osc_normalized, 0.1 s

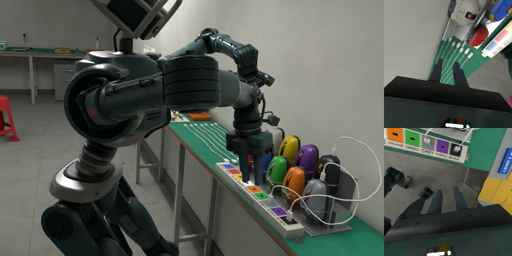R 410 -147 950, 19 -2 -98, 77 -61 17, 28. L 413 276 1048, 22 46 -86, -69 -55 -47, 26. Base. Camera 339 -956 1307, -11 95 -28, 99 13 7

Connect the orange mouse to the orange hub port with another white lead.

[0.000, 0.000, 0.000, 0.000, 0.000, 0.000, 0.50, 0.000, 0.000, 0.000, 0.000, 0.000, 0.000, 0.53, -0.033, 0.071, 0.056]
